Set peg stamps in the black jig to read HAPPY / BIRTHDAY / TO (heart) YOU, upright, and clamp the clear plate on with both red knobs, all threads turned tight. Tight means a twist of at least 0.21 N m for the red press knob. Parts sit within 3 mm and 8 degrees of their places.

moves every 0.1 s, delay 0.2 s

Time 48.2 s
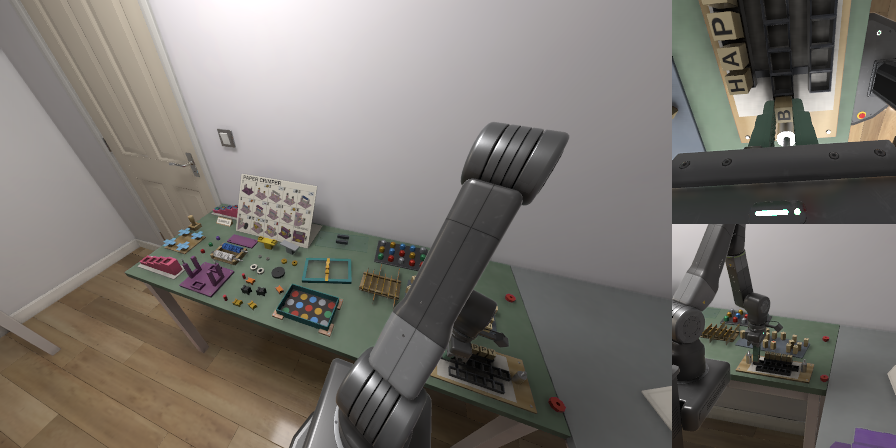C538 R583681325499600500468500405017e563532327

hold
R499498499
R499490499
R500480501
R505471505500498500500
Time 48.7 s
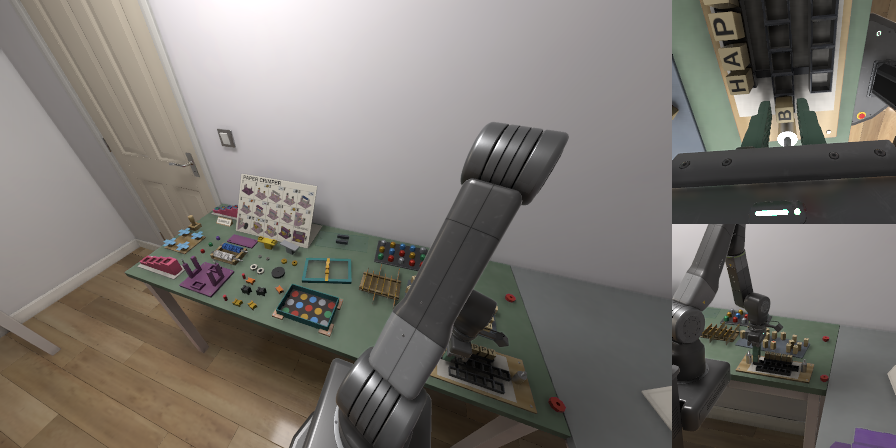C538 R583681325500600500468500405027e563532327

R512469510500494500500
R521480517500489500500
R528492523500484500500
R531499525500482500500
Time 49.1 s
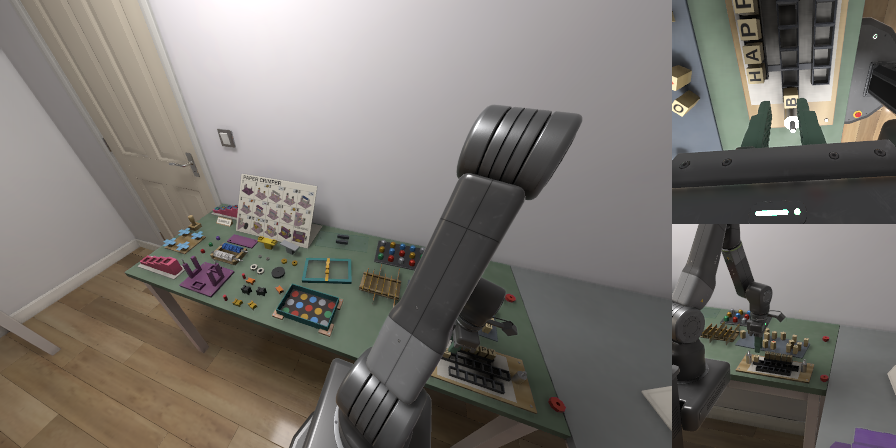C538 R586670328500600500472500404027e555524319

R531500525500482500500
R531500525500482500500
R531500526500481500500
R531499526500481499500
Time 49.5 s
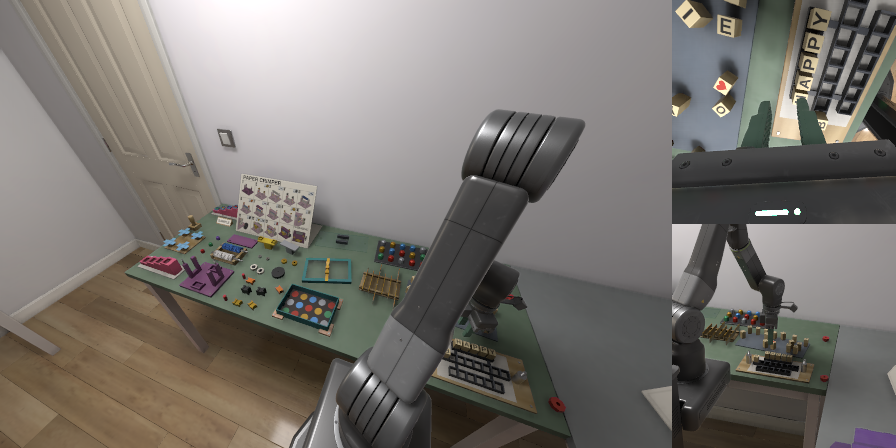C538 R599668338499600500497500400027e560527321

R531500525501482499500
R530502524501482500500
R528505523500483500500
R520511517500489500500
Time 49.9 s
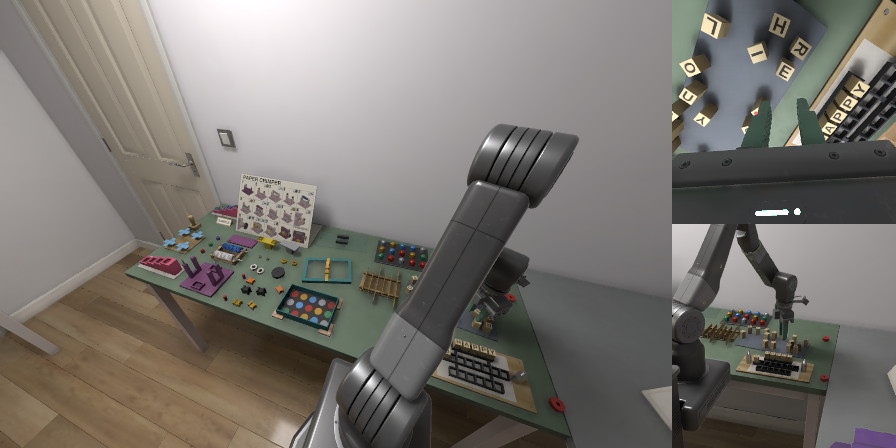C538 R613668350500600500526500403027e566533326

R511517509501495499500
R504514503
R500507501500500500500
R499502500
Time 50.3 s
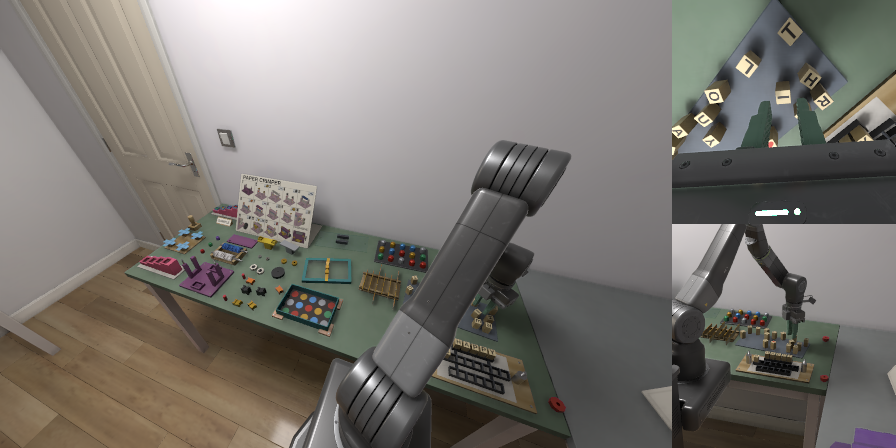C538 R622673357500600500542500409027e573540332

hold
hold
hold
R499502499
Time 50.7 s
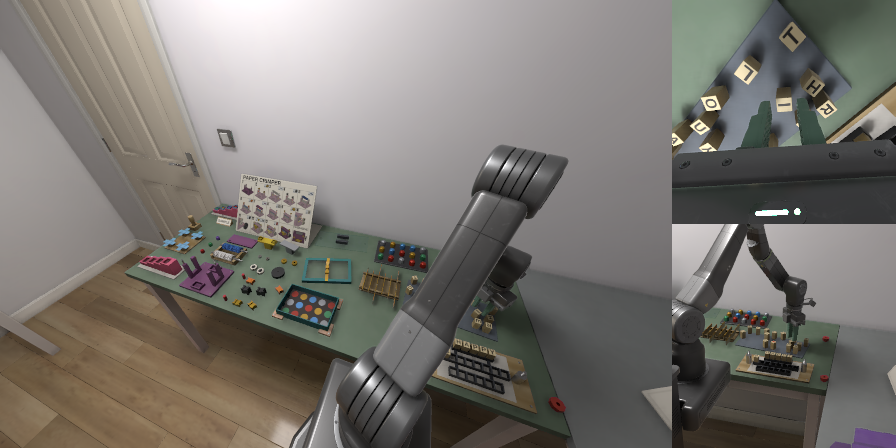C538 R623675358499600500543500409027e574542333

R498505499500499499500
R498510499
R499513499
R499511499
R499505499500500500473
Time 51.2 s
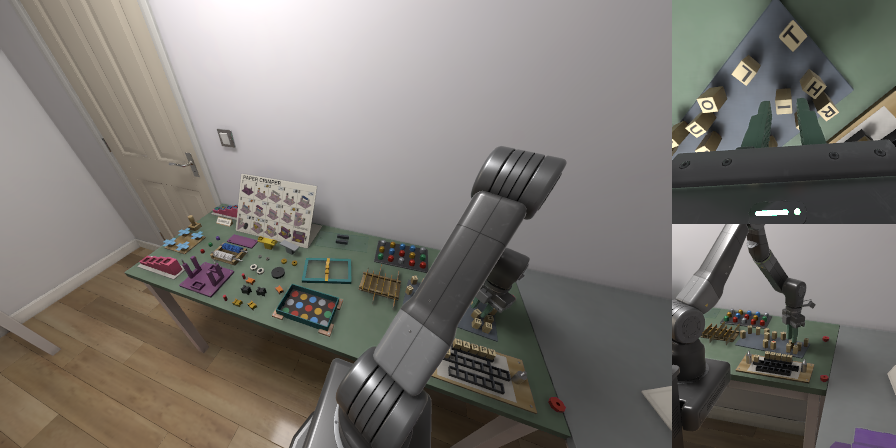C538 R623678358500600500543500410027e575543334

R499501500
hold
hold
hold
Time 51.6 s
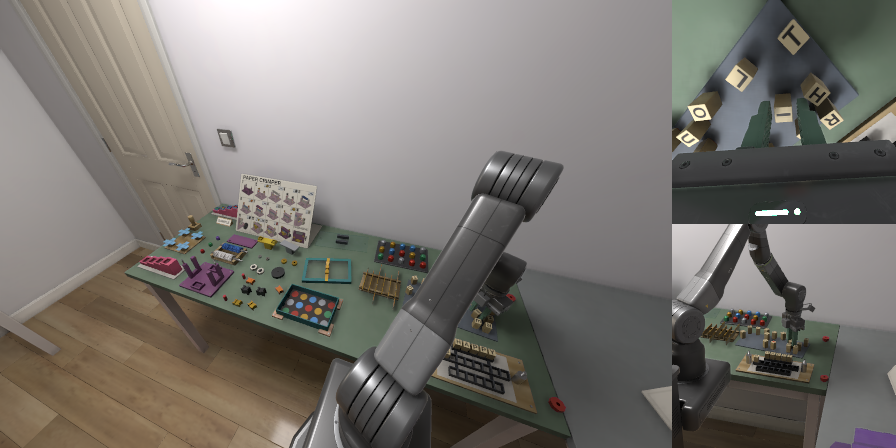C538 R623681358500600499543499410027e576545335

R499499499
R499497499
R499489499
R499479499
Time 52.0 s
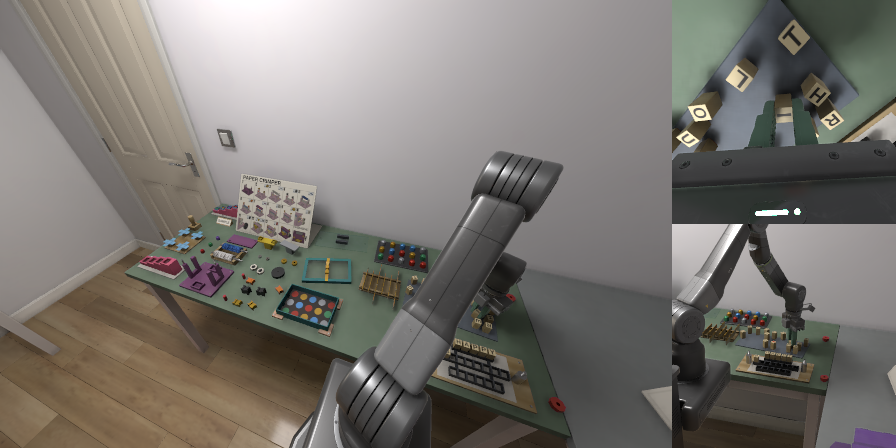C538 R623681358500600499543499410017e576545335

R497466498
R494458495500501500500
R483466484500507500500
R472481472500514500500
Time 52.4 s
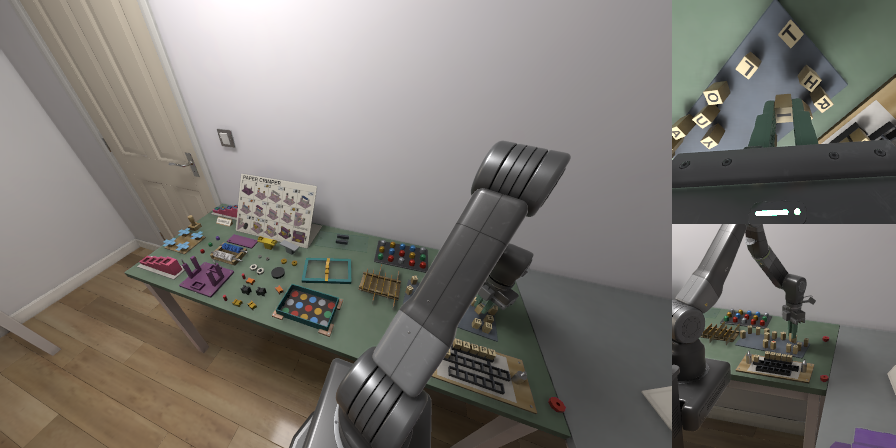C538 R622670357500600500543500410017e572540332

R465492465500522500500
R462497463500528500500
R461499462500531500500
R461500461500531501500
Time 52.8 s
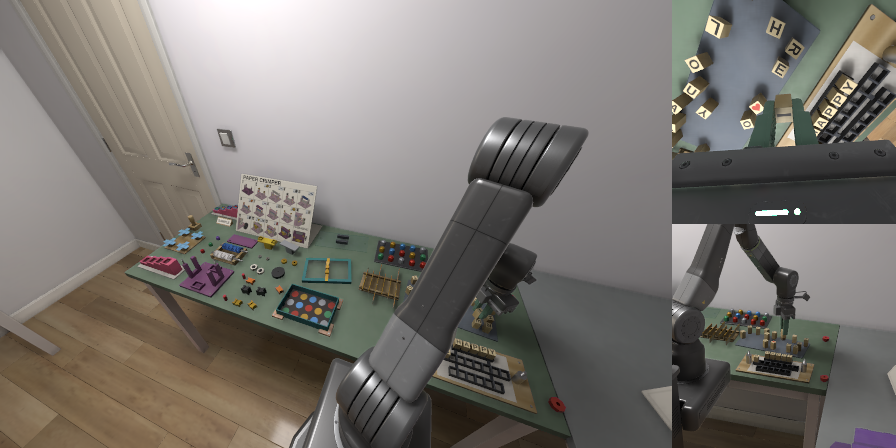C538 R610663345500600500518500402017e563529322

R462502462500528501500
R465505466500523500500
R475512477499513500500
R487517488
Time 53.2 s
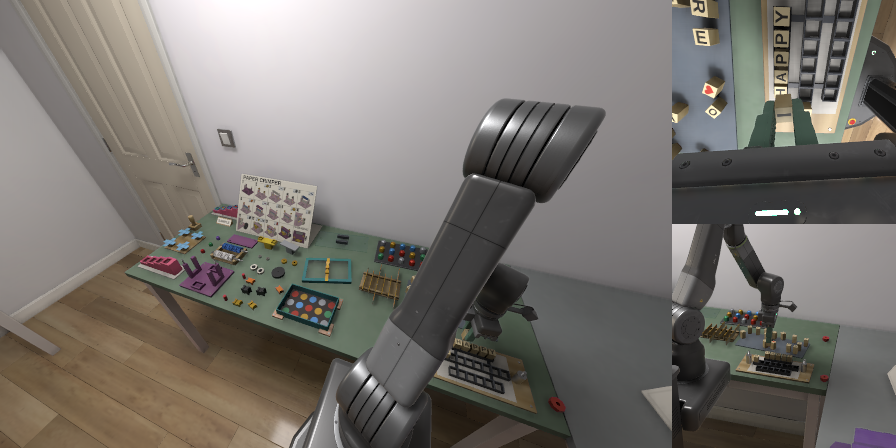C538 R594663328500600501474500403017e555523314

R495515495
R498508498500500500500
R499503499
hold
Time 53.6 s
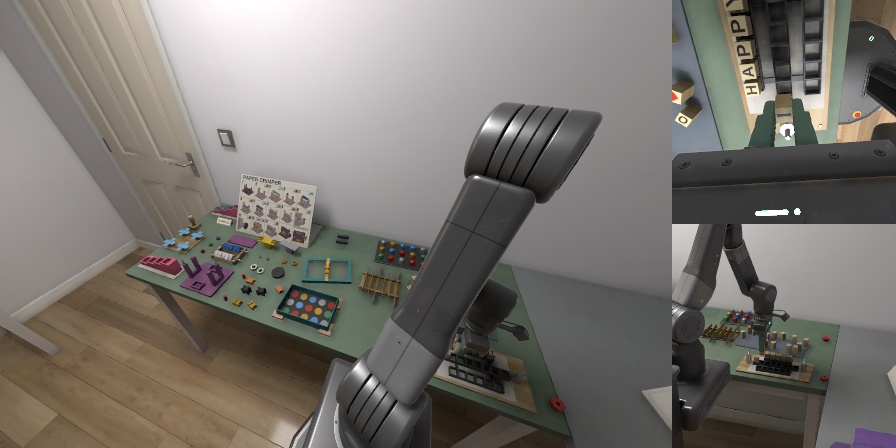C538 R589669323500600500467499405017e557524316

hold
hold
R500507501500501500500
R500516501
R499519501
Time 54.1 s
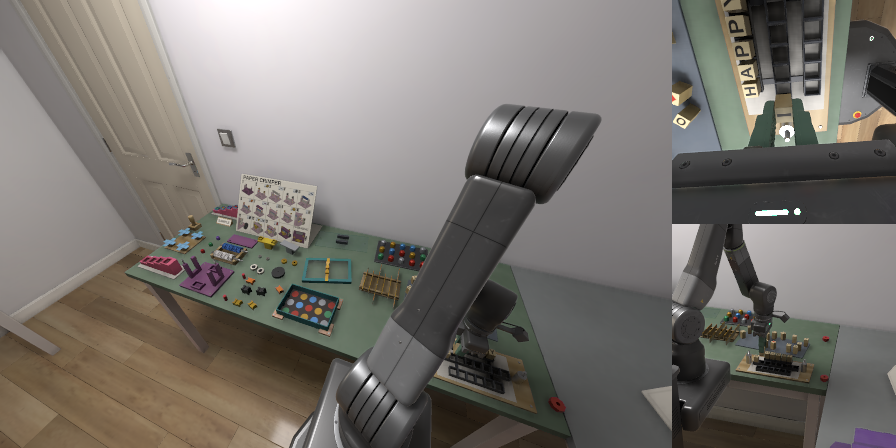C538 R589670323500600500467500406017e558524316

R499517500
R499514499
R499512499501500499510
R499509500
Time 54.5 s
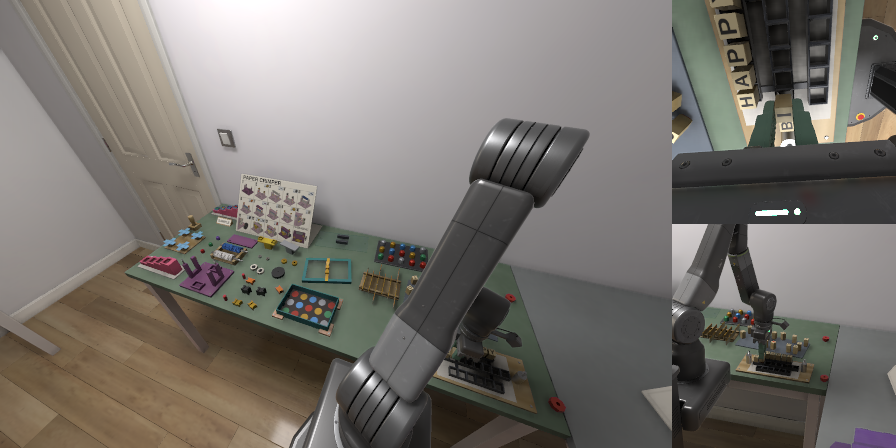C538 R589678323499600499466499406017e564530322

R499509500500501500500
hold
hold
R499498500
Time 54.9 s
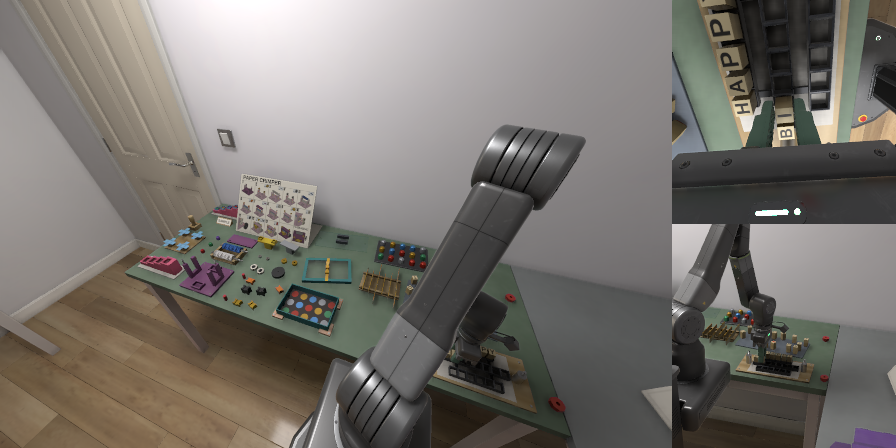C538 R589681323500600500466500406027e566532325

R500497500
R500489500
R500480500
R505472504
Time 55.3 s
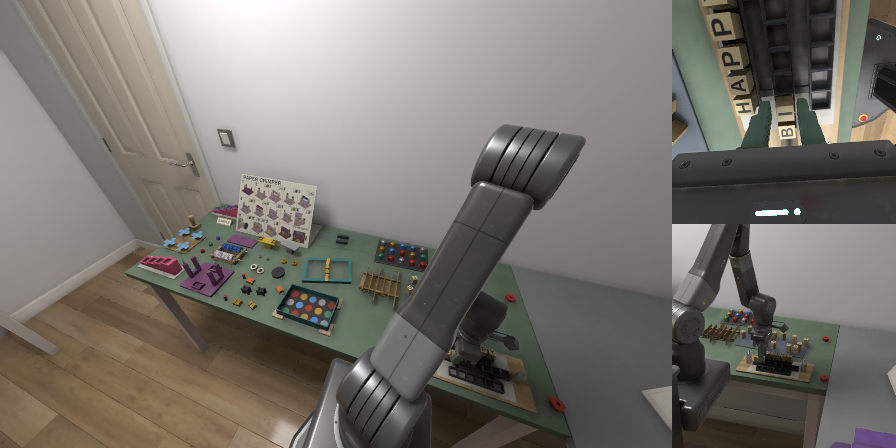C538 R589680324500600500466500406027e566532325

R513469510
R525479519
R536492527500501500500
R542499532
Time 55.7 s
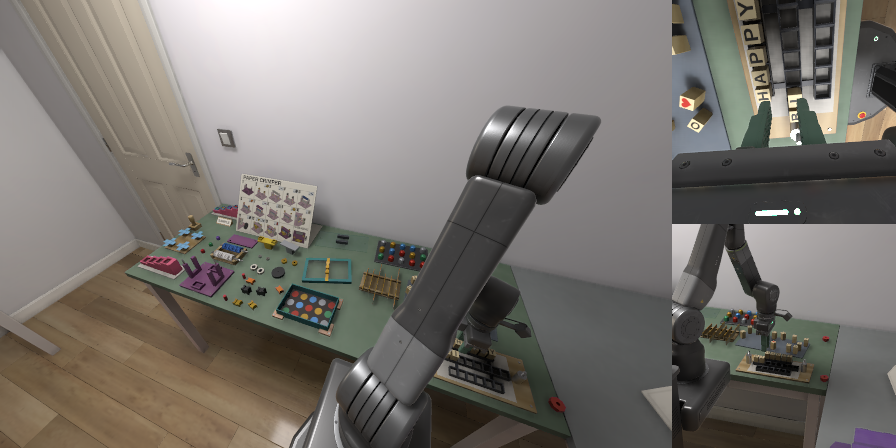C537 R593668327500600500466500406027e559525317

R542500532500502500500
R542500531
R542500531500501500500
R542500531500501500500
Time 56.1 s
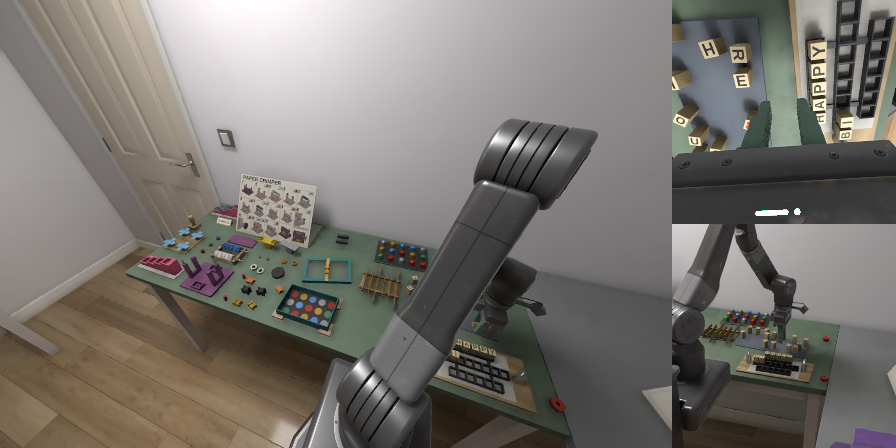C538 R611668341500600500464500407027e565530321

R541500531500501499500
R540501530500501499500
R536504528
R525512519501501500500
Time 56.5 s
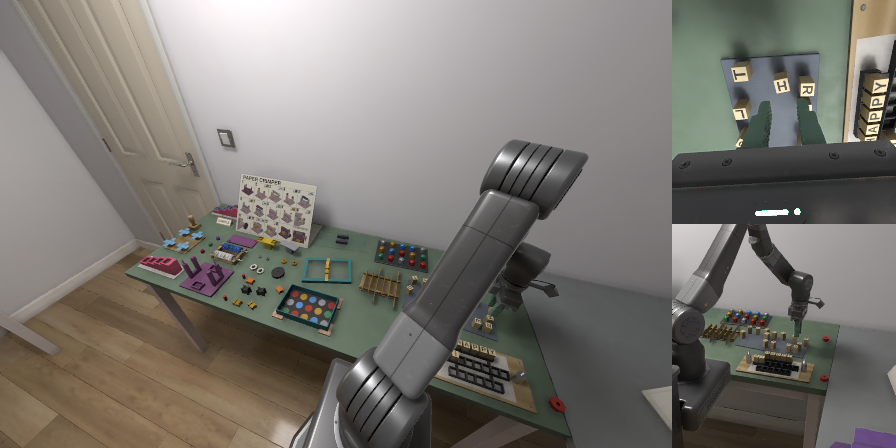C538 R630668355500600499462499407027e574538328

R512517509
R504513503
R500507501500500499500
hold
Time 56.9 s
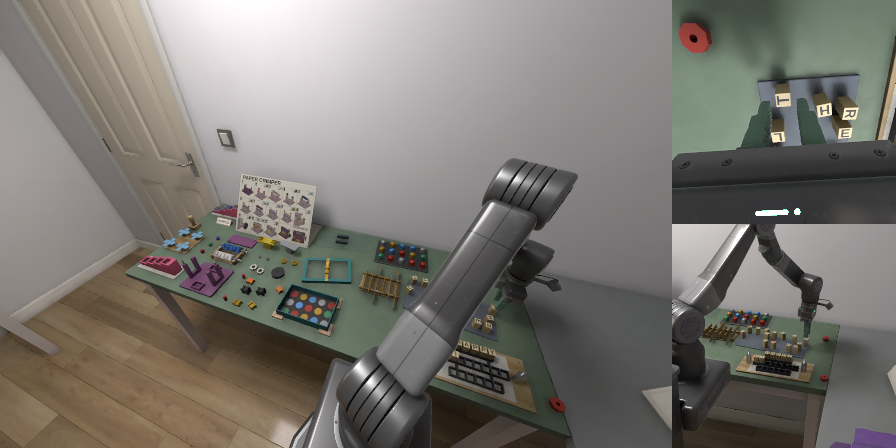C538 R639674362499600500461499408027e581548333

hold
R499499499
hold
R499500499
R499502499
R499505499
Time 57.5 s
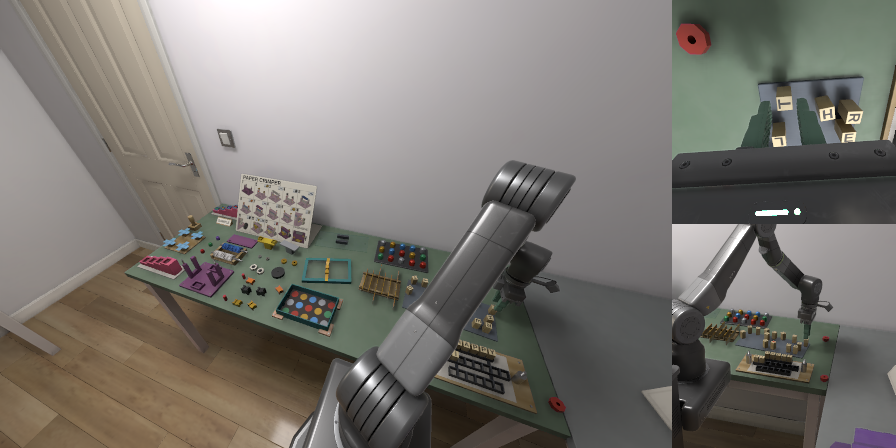C538 R640675362500600500461500408027e582549334

R498511499
R498514499
R499511500
R499505500
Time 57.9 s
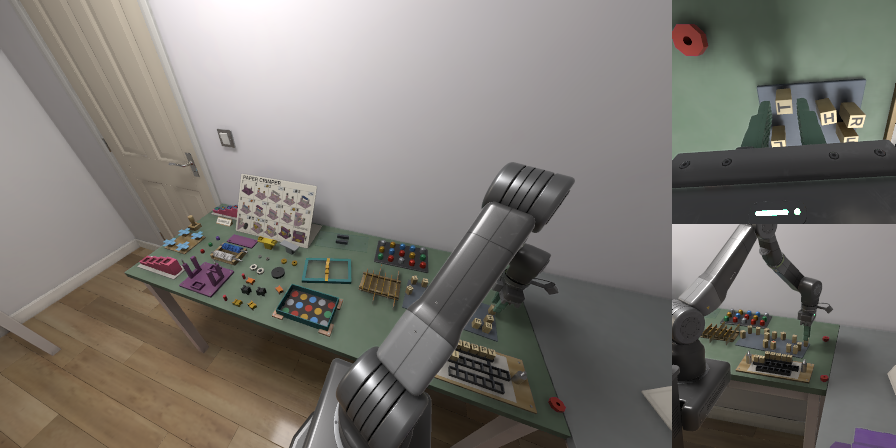C538 R640678362500600500461500408027e583551335

R499501499
hold
R499499499500501500473
hold
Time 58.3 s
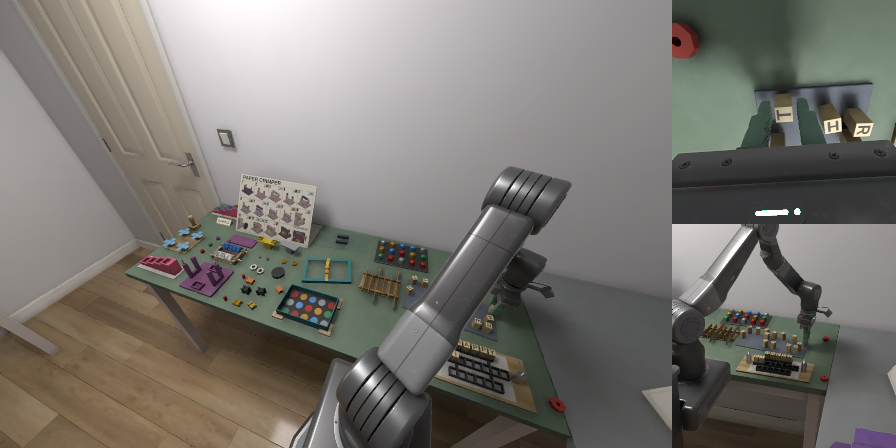C538 R639681362500600500461500408027e584553336

hold
hold
R499498500
R499490500
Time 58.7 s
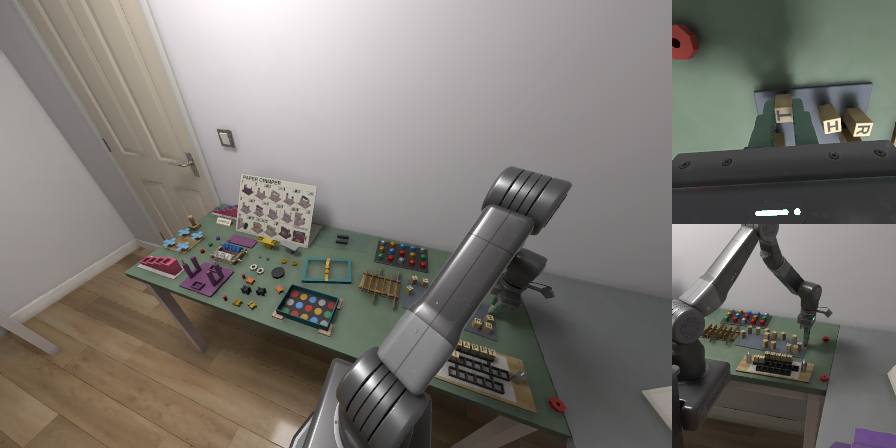C538 R639681362500600500461500408017e584553336

R499478499
R498465498
R495458495
R484467485500499500500
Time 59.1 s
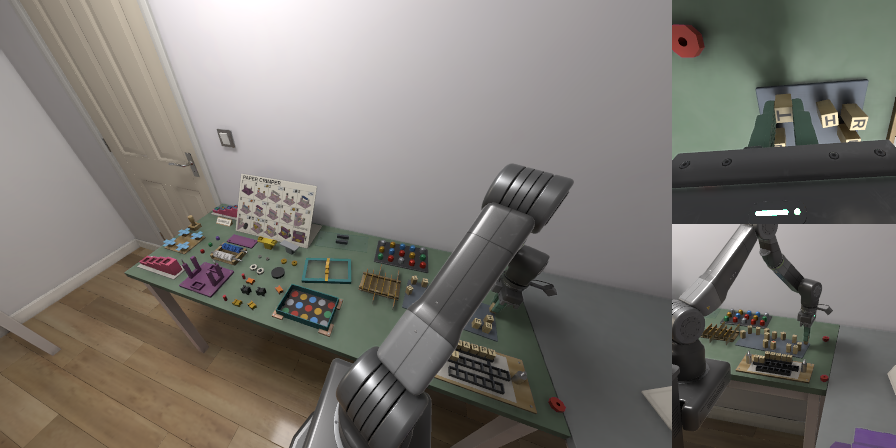C538 R639677362500600500461500408017e582550334

R474480473500498500500
R467491466
R464497462500499500500
R462499461500498500500
